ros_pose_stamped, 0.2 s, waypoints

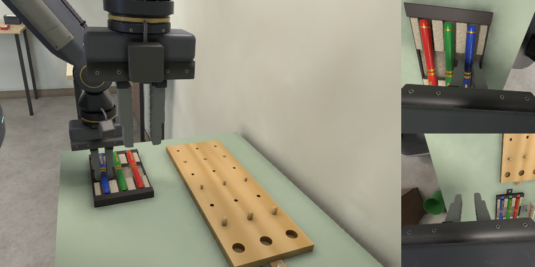R 409 -325 212, 0 0 -100, 100 -4 0, 22. L 371 -76 7, 0 1 -100, -100 -1 0, 13. Base. Camera 347 -657 374, 35 83 -43, 93 -36 6
right_pose: {position: {x: 0.4093, y: -0.3254, z: 0.2116}, orientation: {x: -0.720, y: -0.694, z: 0.001, w: 0.001}}
right_gripper: {position: 0.0220}
left_pose: {position: {x: 0.3714, y: -0.0762, z: 0.0067}, orientation: {x: -0.710, y: 0.704, z: 0.005, w: 0.005}}
left_gripper: {position: 0.0130}
base: {forward: 0.0000, left: 0.0000, turn_left: 0.000}

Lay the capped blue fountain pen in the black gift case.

right_pose: {position: {x: 0.4094, y: -0.3255, z: 0.2115}, orientation: {x: -0.720, y: -0.694, z: 0.001, w: 0.001}}
left_pose: {position: {x: 0.3715, y: -0.0764, z: 0.0069}, orientation: {x: -0.710, y: 0.704, z: 0.004, w: 0.007}}
left_gripper: {position: 0.0109}
base: {forward: -0.0002, left: -0.0002, turn_left: 0.000}
